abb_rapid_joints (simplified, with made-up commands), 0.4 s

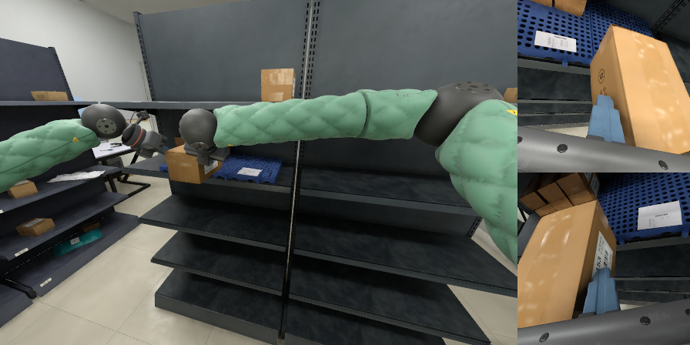R joints 115 5 -90 108 -120 76 103, 653 326 1190, 72 35 -60, 26 -94 -22, 0. L joints 39 88 -12 125 -86 62 30, 650 460 1192, 70 -35 -62, -26 -94 24, 0. Torso joints 575. Camera 151 30 1372, 90 22 -38, 24 -97 0
T_ROB_R: MoveAbsJ [114.6,4.5,-89.9,107.7,-120.1,76.0,102.6], v10, fine, tool0;
T_ROB_R: g_MoveTo 0.0;
T_ROB_L: MoveAbsJ [38.6,87.7,-11.6,124.8,-86.4,62.4,30.0], v10, fine, tool0;
T_ROB_L: g_MoveTo 0.0;
Set_torso [575.3];

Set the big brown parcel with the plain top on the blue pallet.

T_ROB_R: MoveAbsJ [114.5,4.4,-89.2,107.3,-120.3,74.7,102.1], v80, fine, tool0;
T_ROB_L: MoveAbsJ [39.5,85.5,-10.7,124.6,-85.9,64.2,29.8], v80, fine, tool0;
T_ROB_L: g_MoveTo 0.4;
Set_torso [538.8];
